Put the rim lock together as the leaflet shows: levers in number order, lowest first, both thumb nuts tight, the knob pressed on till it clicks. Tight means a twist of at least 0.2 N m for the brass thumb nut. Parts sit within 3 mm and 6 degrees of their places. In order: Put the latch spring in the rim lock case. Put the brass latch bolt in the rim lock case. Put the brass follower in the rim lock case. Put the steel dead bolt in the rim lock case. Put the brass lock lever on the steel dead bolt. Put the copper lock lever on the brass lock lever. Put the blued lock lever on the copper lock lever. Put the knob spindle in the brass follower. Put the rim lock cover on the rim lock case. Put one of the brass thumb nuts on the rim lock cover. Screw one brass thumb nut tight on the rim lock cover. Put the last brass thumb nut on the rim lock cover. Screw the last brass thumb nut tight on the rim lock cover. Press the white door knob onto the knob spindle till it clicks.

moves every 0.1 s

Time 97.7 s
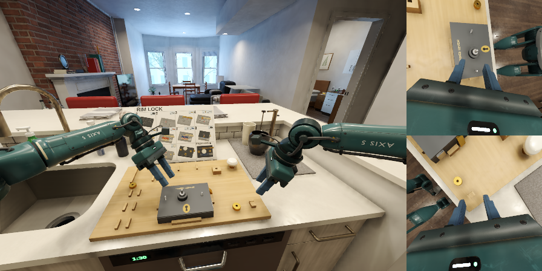C524 R540590339472594519529490595041e614530281 L468589344552582476482483403042e401546293

L485502505498484507500
L485502505498484507500
L485501505497484507500
L485502506497483507500
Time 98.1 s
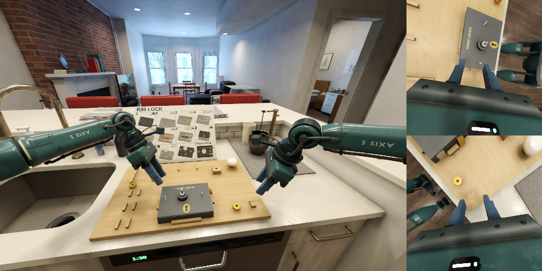C524 R540590339472594519529490595041e614530281 L462590346548587486509479403042e396543290

L485502506497483507500
L484502505497484507500
L485501505498484507500
L485501505498484507500
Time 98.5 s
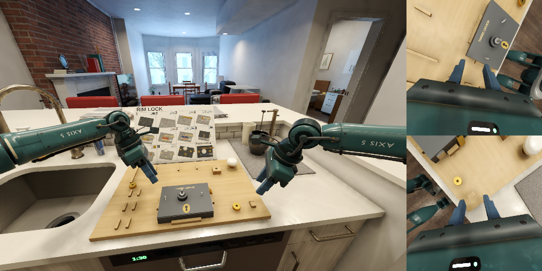C524 R540590339472594519529490595041e614529281 L455591349541591494535478409042e394540288

L484502505497484507500e497488495
L484502505497484507500e498489496
L485501505497484507500
L485502504497484507500
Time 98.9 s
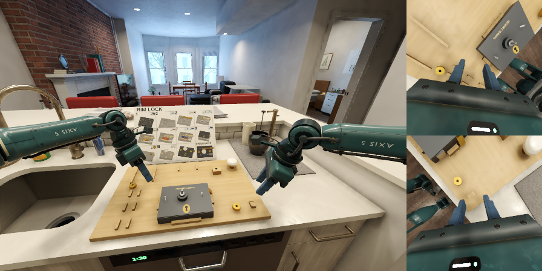C524 R540591339472594519529490595041e614530282 L448592351532595499559479422042e393536286

L484502504498484507500
L484501504498484507500
L484501505497484507500
L484502505497484507500
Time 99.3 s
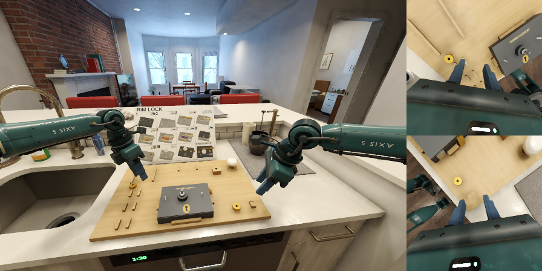C524 R540591339472594519529490595041e614530282 L441592353521598502578484439042e393533286

L484502504498484507500
L484501504497483507500
L484501504497483507500
L484502504497484507500
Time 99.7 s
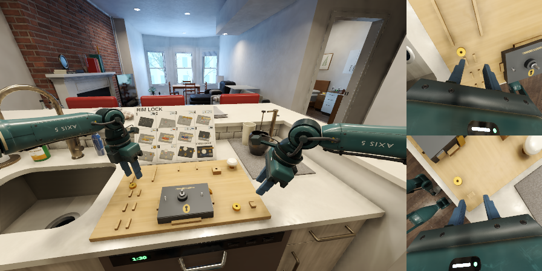C524 R540591339472594519529490595041e614530282 L434593355510599502592492462042e394531286

L484504503498484507500
L485507503498485507500
L488511503498488506500
L491514502498491504500
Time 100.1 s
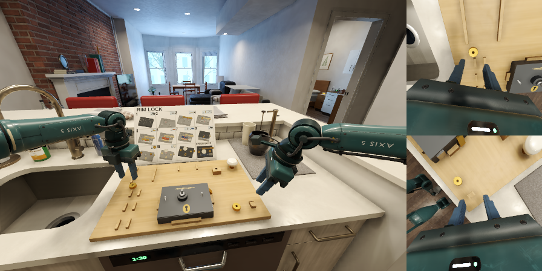C524 R540591339472594519529490595041e614530282 L428597356500600500598500481042e396531288

L495513501499495502500
L498511500500498501500
L500508500
L500505500
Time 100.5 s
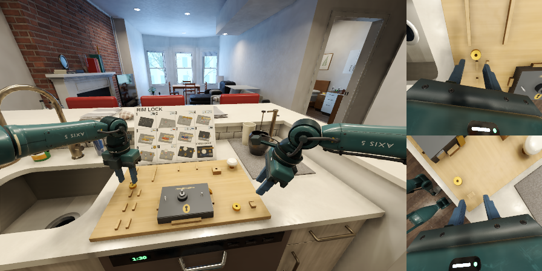C524 R540591339472594519529490595041e614530282 L427601356499600500599501485042e397533288

hold
hold
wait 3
L501507503500500500492
L501514506
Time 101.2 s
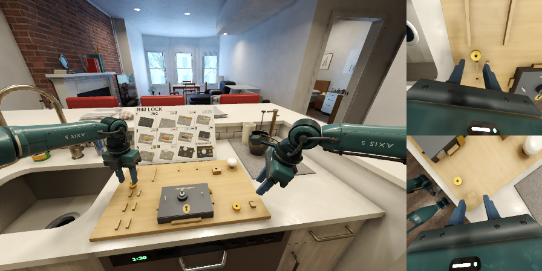C524 R540591339472594519529490595041e614530282 L427602357499600500599501485041e397534289

L501517506499500500500
L501516506e508506506
L501513504
L501510502
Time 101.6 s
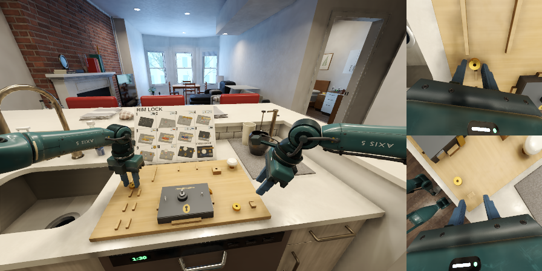C524 R540591339472594519529490595041e614530281 L428609359499600499599501485034e400537291

L500506501
L500502501
hold
hold
L500500500500500500466
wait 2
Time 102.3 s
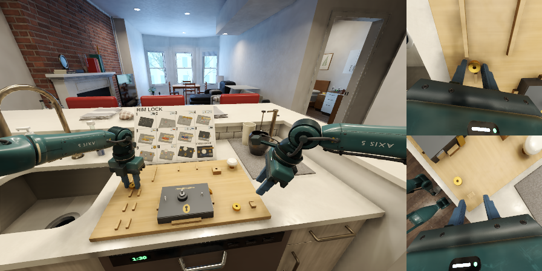C524 R540591339472594519529490595041e614530282 L428610360499600499599501485034e401538292

hold
hold
hold
hold
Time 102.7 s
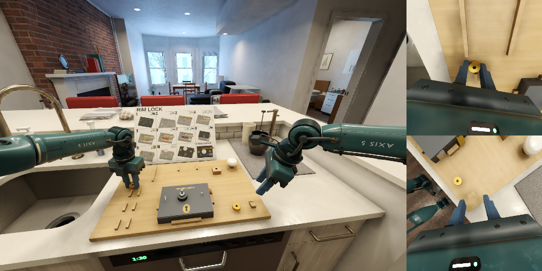C524 R540591339472594519529490595041e614530282 L428610360499600499599501485026e401538292

hold
L500494500
L501483499500499500500
L509475495500498500500
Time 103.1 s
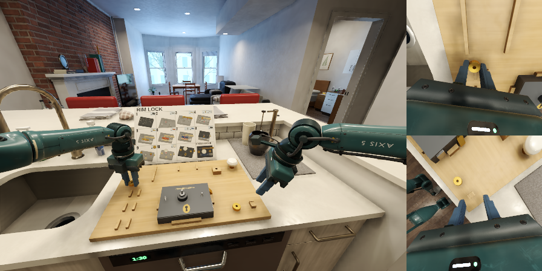C524 R540591339472594519529490595041e614530281 L428606359499600499599501486025e400536291

L522475486500496500500
L533479480500494500500
L539483476500492500500
L542485474500492500500
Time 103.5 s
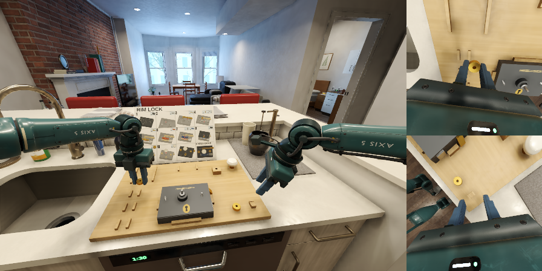C524 R540591339472594519529490595041e614530282 L440598351499600500600501494025e400529289

L544486473499492499500
L543487473499492499500
L541488474500492500500e515483501
L534494479500493500500e514486501
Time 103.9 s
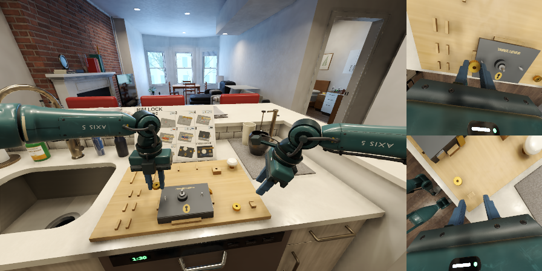C524 R540591339472594519529490595041e614530282 L461592338499600500600501507025e405522289

L523505485499495500500
L513512492
L505513497
L501509500
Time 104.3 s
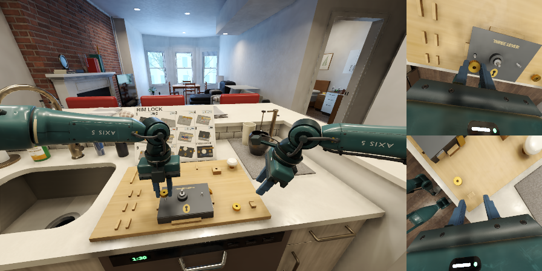C524 R540591339472594519529490595041e614530281 L465596335499600499599501511025e408521291

L500505501
L500503500
L500501500
hold
hold
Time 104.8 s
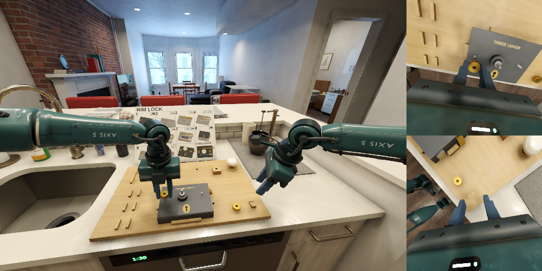C524 R540591339472594519529490595041e614530282 L466597335499600499599501511025e408522291

hold
hold
L498503505501499500500
L497506509
L498508507500500499500
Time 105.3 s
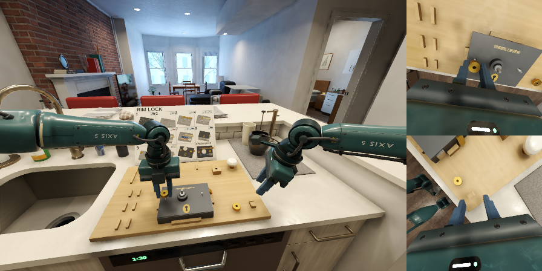C524 R540591339472594519529490595041e614530281 L465599338499600500599501511025e409523292

L500509503
L500509501
L500508500
L500505500
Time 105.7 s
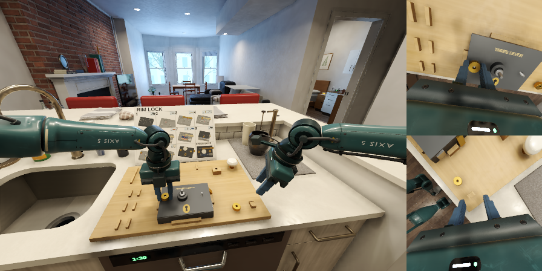C524 R540591339472594519529490595041e614530282 L465602338500600500599500511025e409525293

hold
hold
L499502500500521500500
L499502500501543500500
L499502500501552500500
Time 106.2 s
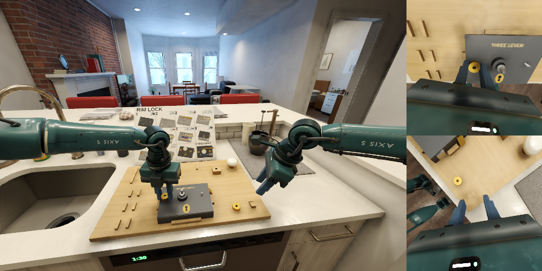C524 R540591339472594519529490595041e614530282 L465602338500600500598500480025e408527293

L499502500500553501500e498506501
L499502500500553501500
L499502500500553500500
L499502500500553500500
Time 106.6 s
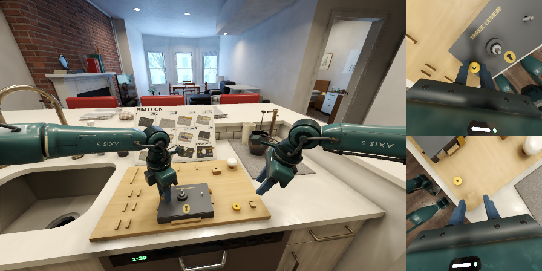C524 R540591339472594519529490595041e614530282 L465602338500600500555500416025e407530293

L499502500501553500500
L499502500501552500500
L499502500500553501500e500504501
L499502499500553501500
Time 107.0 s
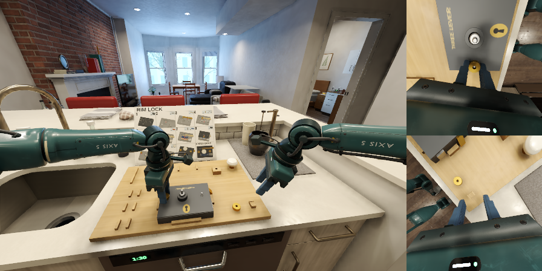C524 R540591339472594519529490595041e614530282 L465602338500600500489500401024e406533294

L499502499501553500500
L499502499500553500500
L499502499501553501500
L499502499501552501500e499503500
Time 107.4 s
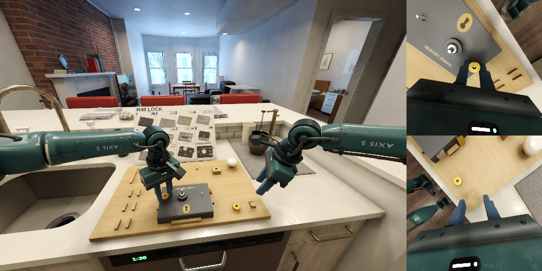C524 R540591339472594519529490595041e614530281 L465602338500600500416500446024e405536294

L499502499500552501500
L499502499500553501500
L498502499500553500500
L498502499500553501500
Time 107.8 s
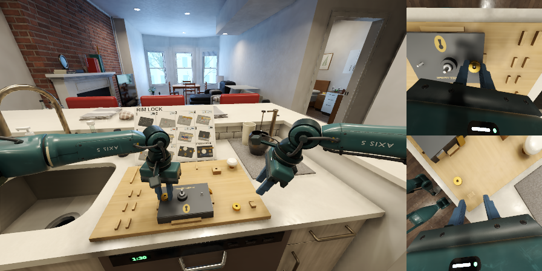C524 R540591339472594519529490595041e614530281 L465602338500600500402500521024e404538294

L498502499500549501500e499503500
L498502499500531500500
hold
L498502499500502501500
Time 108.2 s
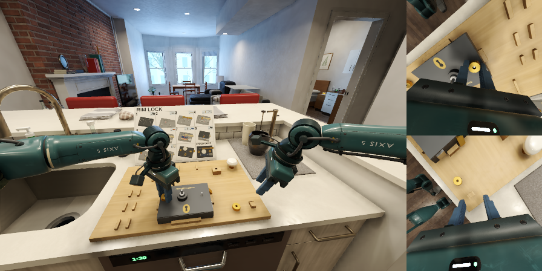C524 R540591339472594519529490595041e614530282 L465602338500600500422500563024e404539294

hold
L498502499500500501510
hold
hold
